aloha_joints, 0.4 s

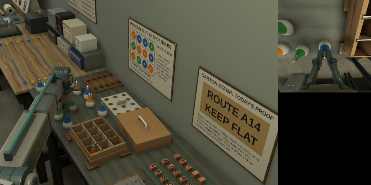R joints -16 91 113 108 0 -91 55, 706 182 897, 0 0 -100, -64 -77 0, 12. Torso joints 627. Base. Camera -489 -583 1868, 81 26 -52, 32 -95 2
[-0.272, 1.582, 0.113, 0.108, -0.001, -1.584, 0.963, 0.13, 0.627, 0.000, 0.000, 0.000]

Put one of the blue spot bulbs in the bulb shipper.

[-0.271, 1.638, 0.114, 0.109, -0.001, -1.639, 0.962, 0.00, 0.627, 0.000, 0.000, 0.000]
